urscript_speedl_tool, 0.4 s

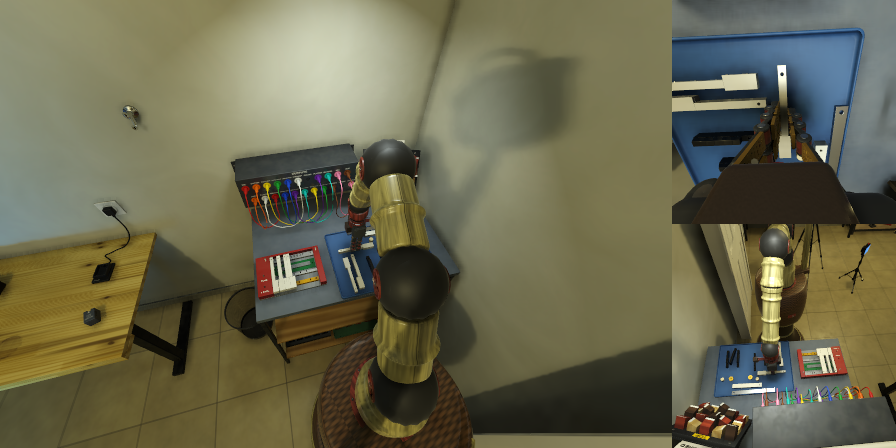R 84 924 647, -1 100 0, -25 0 97, 11. Base. Camera 963, 0 77 64, 100 0 0

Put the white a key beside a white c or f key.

speedl(in_tool([0.100, -0.017, -0.091, 0.00, 0.00, 0.69]), a=5)
rq_move(240)
set_base([0.000, 0.000, 0.000])
